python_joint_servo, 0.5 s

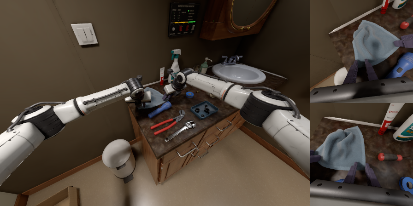R joints 81 14 -89 48 81 -54 7, 720 -80 843, 43 24 -87, 49 -87 0, 31. L joints 72 19 -78 79 46 -78 63, 642 90 843, 50 3 -87, 6 -100 1, 28. Torso joints 327. Base. Head 0 42. Camera 154 0 1303, 74 0 -67, 0 -100 0
right.servo_j([1.412, 0.241, -1.547, 0.842, 1.407, -0.940, 0.117])
right.gripper.move(0.031)
left.servo_j([1.251, 0.337, -1.359, 1.374, 0.797, -1.355, 1.104])
left.gripper.move(0.028)
torso.move(0.327)
base.move(0.000, 0.000, 0.000)
head.move(0.002, 0.733)

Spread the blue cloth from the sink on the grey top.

right.servo_j([1.406, 0.230, -1.544, 0.820, 1.409, -0.935, 0.104])
left.servo_j([1.249, 0.335, -1.359, 1.367, 0.795, -1.350, 1.102])
left.gripper.move(0.031)
